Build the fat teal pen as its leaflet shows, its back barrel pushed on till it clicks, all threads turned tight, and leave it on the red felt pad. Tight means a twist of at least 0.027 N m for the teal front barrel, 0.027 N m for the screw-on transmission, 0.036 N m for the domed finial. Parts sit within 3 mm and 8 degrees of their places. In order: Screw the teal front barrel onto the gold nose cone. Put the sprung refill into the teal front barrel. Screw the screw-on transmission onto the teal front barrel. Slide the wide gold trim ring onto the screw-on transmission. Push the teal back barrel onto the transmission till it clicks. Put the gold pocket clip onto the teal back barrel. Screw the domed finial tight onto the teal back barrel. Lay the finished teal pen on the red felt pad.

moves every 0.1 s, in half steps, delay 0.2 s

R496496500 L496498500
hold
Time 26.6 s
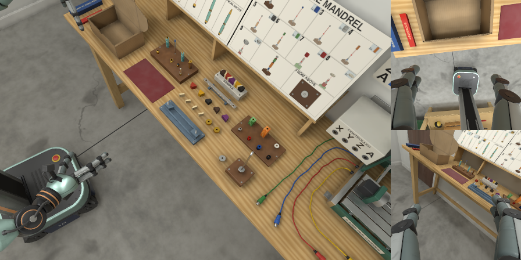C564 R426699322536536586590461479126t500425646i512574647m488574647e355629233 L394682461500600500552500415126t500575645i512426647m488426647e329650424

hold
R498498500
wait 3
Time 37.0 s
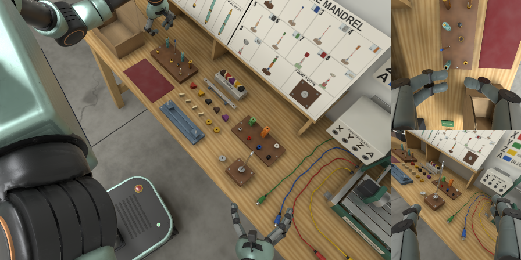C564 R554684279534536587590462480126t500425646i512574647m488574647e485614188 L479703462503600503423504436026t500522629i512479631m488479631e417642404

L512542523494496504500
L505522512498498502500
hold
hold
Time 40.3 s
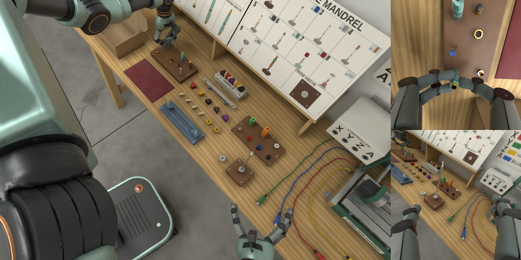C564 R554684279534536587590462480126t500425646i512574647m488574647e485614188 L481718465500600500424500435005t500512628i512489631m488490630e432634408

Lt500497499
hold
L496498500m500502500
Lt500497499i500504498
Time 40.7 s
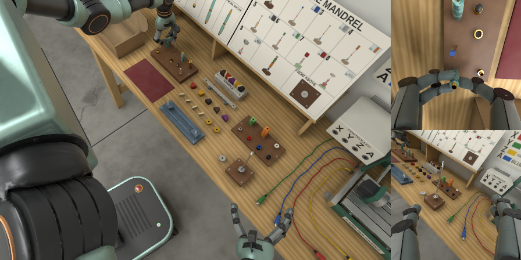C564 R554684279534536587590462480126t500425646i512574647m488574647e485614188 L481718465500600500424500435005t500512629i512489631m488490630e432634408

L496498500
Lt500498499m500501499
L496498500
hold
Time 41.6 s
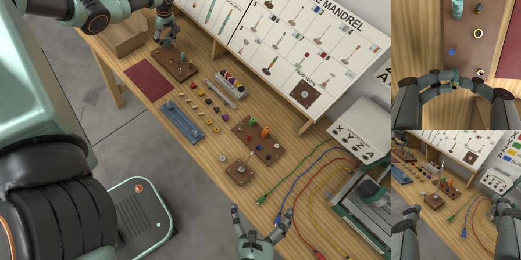C564 R554684279534536587590462480126t500425646i512574647m488574647e485614188 L480718465500600500424500435006t500512629i512489631m488490630e431634408

L485474487
L472480476
L458486465i500504498m500502500
L455490461t500497499
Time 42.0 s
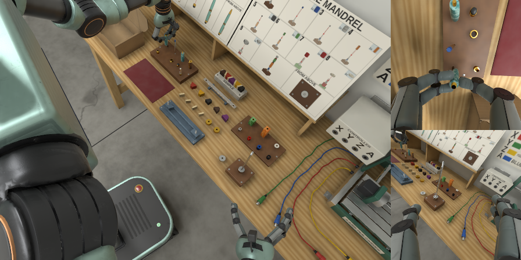C564 R554684279534536587590462480126t500425646i512574647m488574647e485614188 L479713464500600500424500435005t500512629i512489631m488490630e424639406

L460492467498500500500i500505497m500502499
L473494480m500503499
L491498491i500504498
Lt500498499m500502499
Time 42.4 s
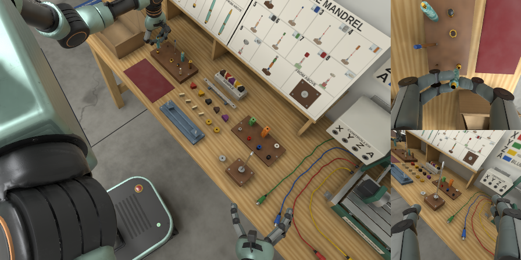C564 R554684279534536587590462480126t500425646i512574647m488574647e485614188 L470711457500600500424500435005t500512629i512490630m488490630e412644402

hold
Li500503498m500501499
hold
L496498500500496500500t500498500i500503499
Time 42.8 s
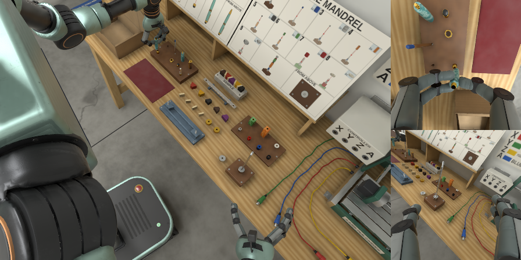C564 R555684279534536587590462480126t500425646i512574647m488574647e485614188 L470712456500600500424500435005t500512629i512490630m488491630e412644402

L496502500502478500500
L500504500504458498500
L502506498506444496500
L500506498506442496500
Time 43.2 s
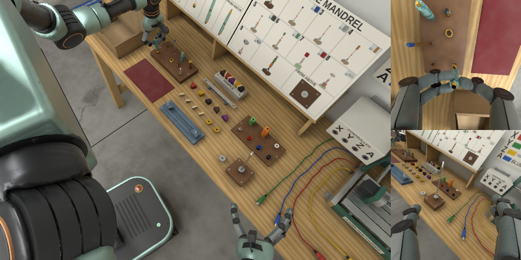C564 R554684279534536587590462480126t500425646i512574647m488574647e485614188 L470712456500600501436501424005t500512630i512490631m488490630e412644402

L500506498504446496500t500498499i500503498
L502504498504454498500
L500508498502460498500m500501500
L500512498502468500500t500499499
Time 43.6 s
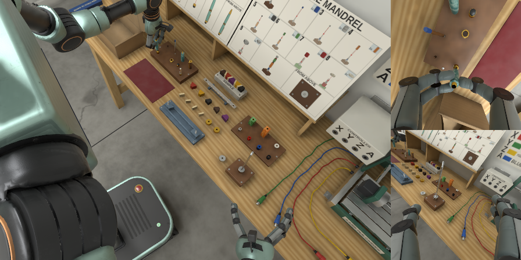C564 R554684279534536587590462480126t500425646i512574647m488574647e485614188 L470713456501600505466505406005t500512630i512490631m488490630e411645400

L498510500500480500500
L498504500500500500500
L496502500500538500500t500498499m500502499
L494502500500574500500t500497499
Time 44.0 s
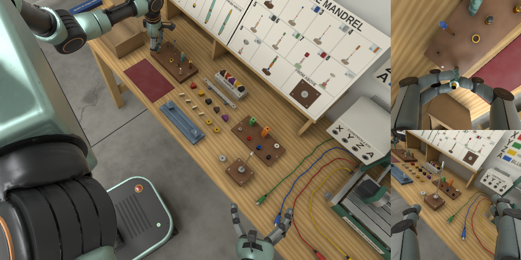C564 R554684279534536587590462480126t500425646i512574647m488574647e485614188 L471715456500600506483506402005t500513629i512490630m488490631e412646400

L494502502500592500500m500503499
L494502502500596500500t500496499
L494502502500596500500
L494502502500590500500m500502499
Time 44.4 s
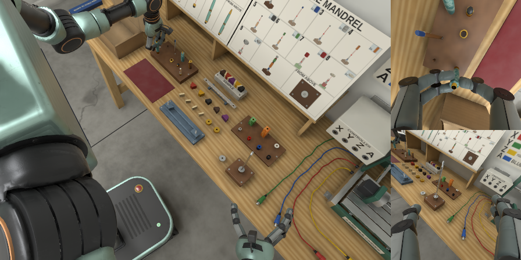C564 R554684279534536587590462480126t500425646i512574647m488574647e485614188 L471715456504600505431506428005t500512629i512490630m488491631e411645400

L496502502500560500500
L496502500
hold
hold
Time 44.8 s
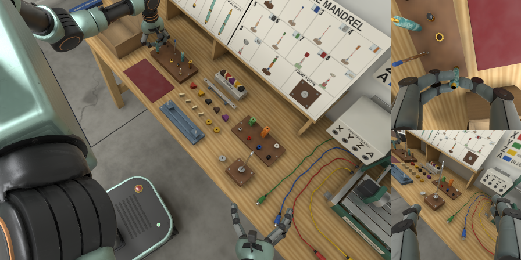C564 R554684279534536587590462480126t500425646i512574647m488574647e485614188 L470715456506600503408506462005t500512629i512490630m488490631e410645401

L498496498502502504500t500498499
L498492498506502506500
L500492498
L498492498
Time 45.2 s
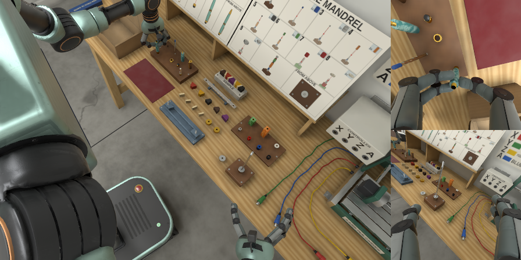C564 R554684279534536587590462480126t500425646i512574647m488574647e485614188 L470715456503600505407504463005t500512630i512489631m488490631e411645400

hold
hold
L498492498t500498499
Lm500502499
